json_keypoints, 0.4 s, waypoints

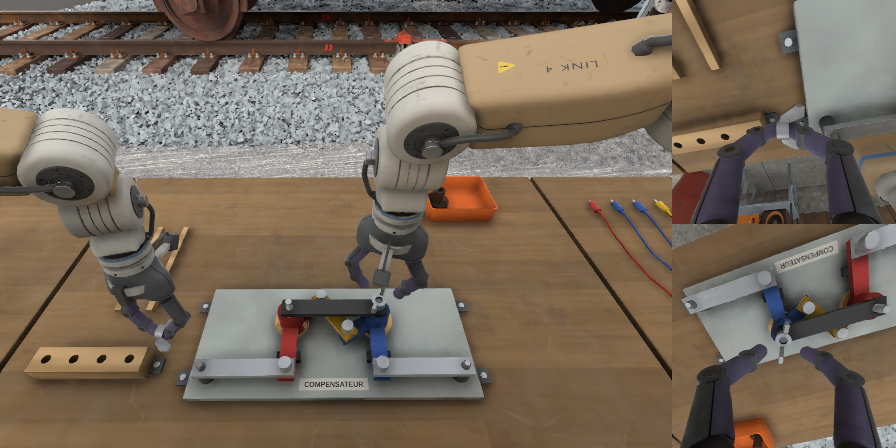R 385 -69 120, 1 2 -100, 33 94 2, 38, tips 0 -28 146, 0 27 146. L 339 277 61, -16 3 -99, -17 -99 0, 2, tips 0 9 144, 0 -10 144. Base. Head 0 45. Camera 102 2 541, 71 0 -71, 0 -100 0
{"right": {"points": [383.5, -71.0, 240.2, 375.2, -96.6, 119.7, 394.3, -41.7, 120.7], "thumb": [0.0, -28.0, 146.2], "index": [0.0, 26.8, 146.5]}, "left": {"points": [358.5, 273.3, 179.4, 337.1, 265.6, 61.0, 340.8, 287.7, 61.0], "thumb": [0.0, 9.1, 144.1], "index": [0.0, -9.9, 144.4]}, "base": [0.0, 0.0, 0.000], "head": [0.002, 0.784]}

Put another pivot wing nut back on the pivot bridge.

{"right": {"points": [383.4, -71.1, 240.2, 375.1, -96.9, 119.7, 394.2, -41.8, 120.7], "thumb": [0.0, -28.6, 145.8], "index": [0.0, 26.8, 146.4]}, "left": {"points": [359.4, 258.1, 208.6, 337.2, 251.4, 90.4, 340.5, 271.1, 90.4], "thumb": [0.0, 1.5, 140.9], "index": [0.0, 1.6, 139.1]}, "base": [0.0, -0.1, 0.000]}
